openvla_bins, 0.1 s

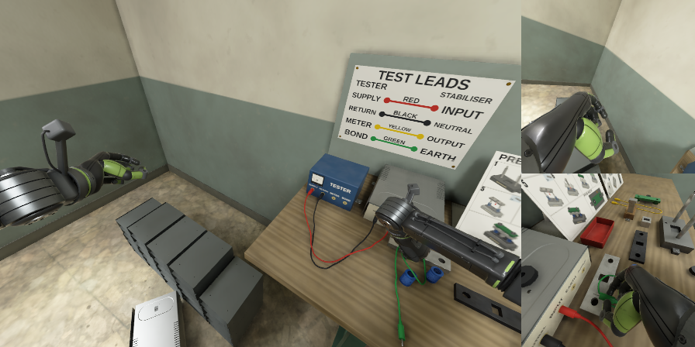R 444 218 651, 13 40 91, 79 51 -34, 1, tips 18 35 106, 19 56 108, 7 45 62, -10 43 56, -22 41 51. L -284 -16 506, 61 4 79, 70 43 -57, 12, tips 17 -28 106, 17 -67 108, 6 -43 74, -10 -40 66, -21 -39 60. Base. Camera 602, 0 -81 -59

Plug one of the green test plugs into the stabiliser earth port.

132 127 135 127 130 131 0 128 128 128 128 128 128 128 128 128 128 128 128 128 128 128 128 128 128 128 128 128 34 128 128 128 128 128 128 128 128 128 128 128 128 128 128 128 128 128 128
